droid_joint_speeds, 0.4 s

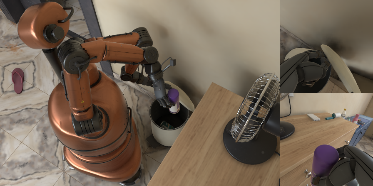R joints -91 39 -75 121 146 -59 -16, 396 -167 1015, 57 -19 -80, -41 -91 -7, 42, tips 12 11 105, 18 65 105, 3 66 105, -11 60 102. L joints 13 95 -23 108 -27 -81 135, 409 157 539, 77 -64 -4, -26 -38 89, 0, tips 27 -66 79, 24 -93 101, 4 -33 54, -8 -32 49. Torso joints 14. Camera 232 -766 2291, 2 46 -89, 98 -20 -8

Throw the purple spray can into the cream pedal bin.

[0.70, 0.18, 0.75, 0.06, -0.01, 0.45, 0.55, 0.66, 0.000, 0.000, 0.000, 0.000, 0.000, 0.000, 0.000, 0.000, 0.000, 0.000, 0.000, 0.000, 0.00, 0.00, 0.00, 0.01, 0.00, 0.00, 0.00, 1.00, 0.000, 0.000, 0.000, -0.001, 0.004, 0.002, 0.000, 0.000, 0.000, 0.000, 0.000, 0.000, -0.002]
